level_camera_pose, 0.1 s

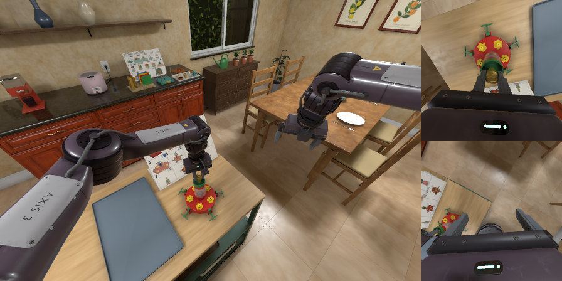R 304 391 430, 10 96 28, 95 0 -33, 110. L -55 605 431, 0 100 0, -95 0 -31, 25. Base. Camera 804, 0 66 75, 100 0 0
R576598357510596528595500467110 L486651358500600500405500469025 B500500500

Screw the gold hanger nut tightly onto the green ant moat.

L486652358499600500405500469019
